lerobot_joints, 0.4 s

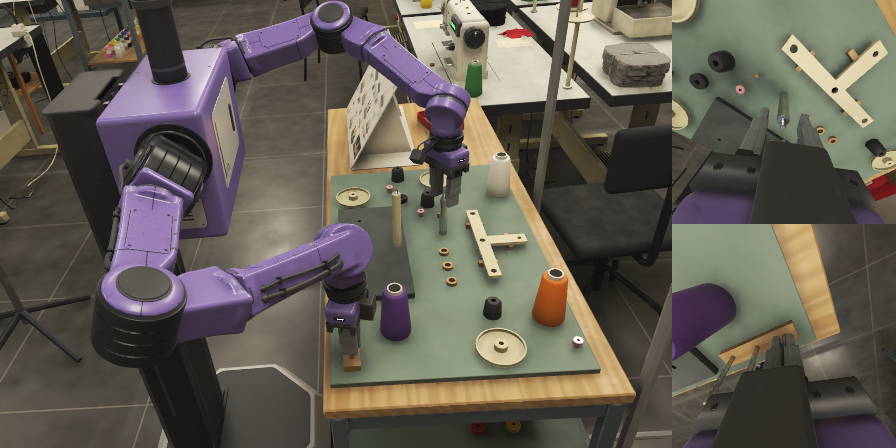R joints 139 87 19 136 50 87 -139, 333 -309 859, 0 0 -100, -28 -96 0, 7. L joints 105 14 60 75 88 82 -122, 563 55 916, 0 0 -100, 47 -88 0, 42. Torso joints 756. Base. Camera 343 -995 1589, -2 82 -57, 100 -3 -8
{"right_j1.pos": 139.1, "right_j2.pos": 86.9, "right_j3.pos": 18.6, "right_j4.pos": 136.4, "right_j5.pos": 49.8, "right_j6.pos": 86.6, "right_j7.pos": -138.5, "right_grip.pos": 7, "left_j1.pos": 104.8, "left_j2.pos": 14.3, "left_j3.pos": 60.1, "left_j4.pos": 75.4, "left_j5.pos": 88.3, "left_j6.pos": 82.2, "left_j7.pos": -121.9, "left_grip.pos": 45, "t1.pos": 756.5, "forward.pos": 0.0, "left.pos": 0.0, "turn_left.pos": 0.0}

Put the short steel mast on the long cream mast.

{"right_j1.pos": 139.1, "right_j2.pos": 86.9, "right_j3.pos": 18.5, "right_j4.pos": 136.4, "right_j5.pos": 49.8, "right_j6.pos": 86.6, "right_j7.pos": -138.5, "right_grip.pos": 0, "left_j1.pos": 100.5, "left_j2.pos": 13.3, "left_j3.pos": 59.2, "left_j4.pos": 73.8, "left_j5.pos": 87.0, "left_j6.pos": 78.3, "left_j7.pos": -120.2, "left_grip.pos": 45, "t1.pos": 756.6, "forward.pos": -0.1, "left.pos": 0.0, "turn_left.pos": 0.0}
